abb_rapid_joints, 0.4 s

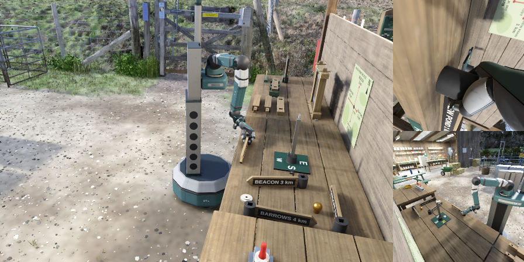R joints 66 74 118 -77 -70, 237 -471 32, -26 -82 -52, 95 -30 0, 10, tips 16 35 122, 20 60 123, 4 59 124. Torso joints 686. Base. Camera -164 -2130 931, 4 90 -44, 100 -4 1
MoveAbsJ [66.3,73.8,118.0,-77.5,-70.1], vmax, fine, tool0;
g_MoveTo 9.7;
Set_thumb [15.7,34.7,122.2];
Set_index [20.5,59.9,122.7];
Set_middle [3.9,58.9,124.3];
Set_torso [685.7];
Set_base [0.0,0.0,0.0];

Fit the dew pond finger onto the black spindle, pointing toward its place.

MoveAbsJ [66.6,65.2,124.6,-75.6,-70.1], vmax, fine, tool0;
g_MoveTo 0.0;
Set_thumb [17.6,54.5,115.2];
Set_index [19.9,49.4,119.2];
Set_middle [5.0,49.5,119.9];
